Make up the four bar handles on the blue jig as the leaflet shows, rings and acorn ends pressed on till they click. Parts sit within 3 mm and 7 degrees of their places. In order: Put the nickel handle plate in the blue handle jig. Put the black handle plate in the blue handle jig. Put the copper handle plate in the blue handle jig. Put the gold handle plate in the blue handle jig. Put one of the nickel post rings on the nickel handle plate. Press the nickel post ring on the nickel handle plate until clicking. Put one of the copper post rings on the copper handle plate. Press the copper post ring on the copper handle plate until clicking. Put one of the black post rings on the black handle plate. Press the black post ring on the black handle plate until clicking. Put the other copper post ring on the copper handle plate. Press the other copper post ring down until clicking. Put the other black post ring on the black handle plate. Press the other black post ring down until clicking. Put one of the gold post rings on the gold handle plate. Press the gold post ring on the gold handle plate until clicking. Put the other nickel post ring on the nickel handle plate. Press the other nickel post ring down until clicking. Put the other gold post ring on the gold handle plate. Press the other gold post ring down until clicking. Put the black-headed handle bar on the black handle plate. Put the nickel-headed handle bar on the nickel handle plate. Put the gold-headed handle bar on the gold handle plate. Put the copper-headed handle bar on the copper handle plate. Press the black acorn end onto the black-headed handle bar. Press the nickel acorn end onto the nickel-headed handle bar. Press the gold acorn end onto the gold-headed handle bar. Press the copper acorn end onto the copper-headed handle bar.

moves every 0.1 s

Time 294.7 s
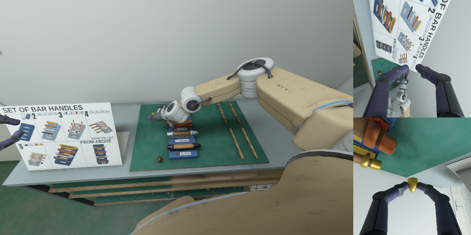C548 R471624365449566555427500432015t500485645i500517646e560551334 L391569301522567571466437570013t500515646i500485646e366527198 E474549

B487465456
B484457446
B484456446
L499499498 B487463454
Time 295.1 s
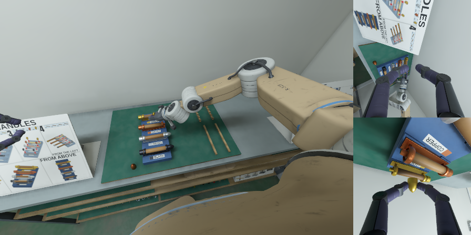C549 R471624365448566555427500432015t500485645i500517646e554550334 L391568301522567571467437570013t500515646i500485646e362527195 E474549

B492475469
hold
hold
hold
